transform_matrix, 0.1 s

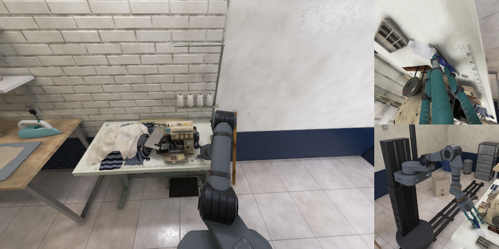R 678 41 775, 60 14 -79, -77 -17 -61, 43. Base. Camera 24 167 1596, 77 -2 -64, -2 -100 0
matrix: 0.219 -0.771 0.598 0.678 -0.976 -0.171 0.136 0.041 -0.003 -0.613 -0.790 0.775; gripper: 0.043
base: 0.000 0.000 0.000

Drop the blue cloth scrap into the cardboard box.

matrix: 0.219 -0.772 0.597 0.678 -0.976 -0.171 0.137 0.042 -0.004 -0.612 -0.791 0.771; gripper: 0.044
